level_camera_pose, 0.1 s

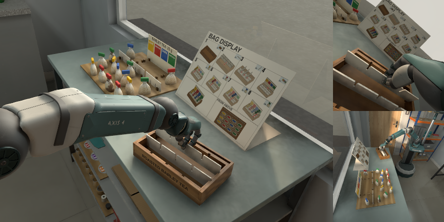R 85 563 635, 2 99 13, 75 -10 66, 0, tips 15 39 124, 21 52 125, 4 55 125. Base. Camera 642, 3 57 82, 100 -5 0
R521641409502599513575490566000t500500500i500500500m500500500 B500500500

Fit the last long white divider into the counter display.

R521642409t501509498i500495498m500499500
